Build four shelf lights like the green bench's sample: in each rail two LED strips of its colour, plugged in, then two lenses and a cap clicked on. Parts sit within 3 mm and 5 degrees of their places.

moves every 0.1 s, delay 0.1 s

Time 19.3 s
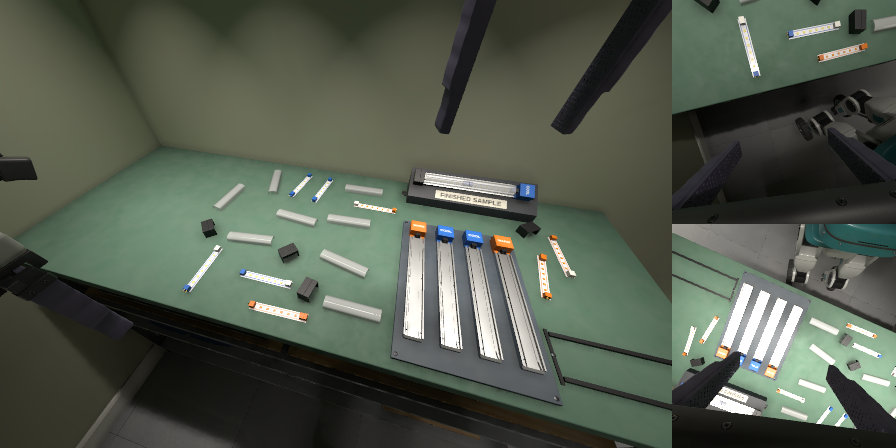C547 R552530314500600500400500499128e601478259 L413587281513599498593487467128e367534218 E500546

L483502486501500507500e502492480
L488502490501500506500
L492501494500500504500
hold
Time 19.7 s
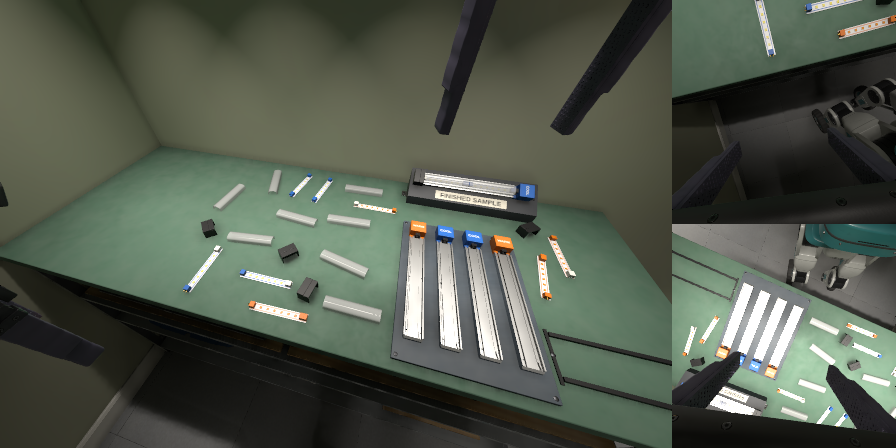C547 R552530314500600500400500499128e601478259 L405589274501600501594499467128e368531209 E500546

L499500499
hold
hold
R501501500
R506507500500501500500
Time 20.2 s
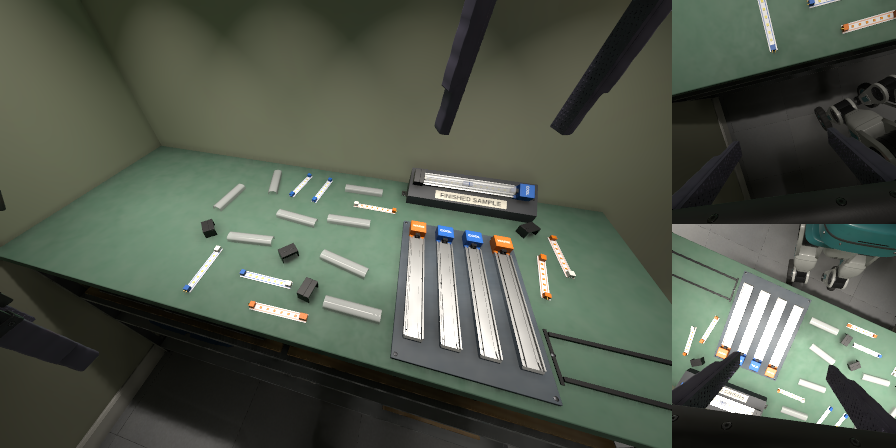C547 R552530314500600500400500499128e601478259 L405589273500600500594500467128e368530208 E500546

R512514499501502500500
R521523499502504500500e525516497
R528531499502506500460 L500500500
R531535499502506500460
